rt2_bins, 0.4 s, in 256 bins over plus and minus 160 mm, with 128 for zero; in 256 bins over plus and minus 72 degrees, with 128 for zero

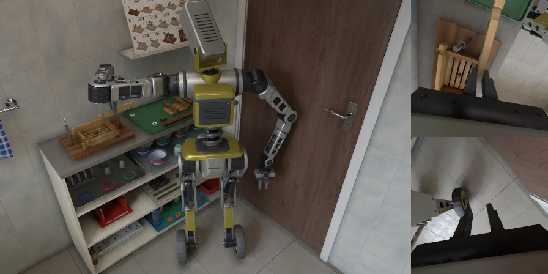R 80 -331 466, 0 0 -100, 0 -100 0, 30. L 167 483 996, 0 0 -100, -76 -65 0, 11. Base. Camera -1273 161 1743, 83 -9 -55, -11 -99 0

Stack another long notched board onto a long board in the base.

0 128 128 128 128 128 128 185 86 178 96 128 128 121 255 128 128 128
